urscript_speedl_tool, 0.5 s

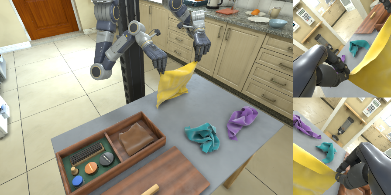R 65 422 686, 18 96 -21, 62 -28 -73, 0, tips 14 34 124, 17 46 124, 7 45 62, -10 43 56, -22 42 51. L 264 422 810, 1 96 -27, -3 27 96, 0, tips 16 -41 125, 24 -46 124, 8 -47 125, -10 -43 56, -22 -42 51. Base. Camera 654, -2 65 76, 100 3 0

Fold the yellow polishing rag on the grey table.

speedl(in_tool([-0.012, 0.056, 0.099, 0.10, 0.00, 0.00]), a=5) # right
rq_move(255) # right
set_thumb([0.000, 0.000, 0.000]) # right
set_index([0.000, 0.000, 0.000]) # right
set_middle([0.000, 0.000, 0.000]) # right
set_ring([0.000, 0.000, 0.000]) # right
set_little([0.000, 0.000, 0.000]) # right
speedl(in_tool([-0.042, -0.047, 0.096, -0.09, 0.01, 0.00]), a=5) # left
rq_move(254) # left
set_thumb([0.000, 0.000, 0.000]) # left
set_index([0.000, 0.000, 0.000]) # left
set_middle([0.000, 0.000, 0.000]) # left
set_ring([0.000, 0.000, 0.000]) # left
set_little([0.000, 0.000, 0.000]) # left
set_base([0.000, 0.000, 0.000])
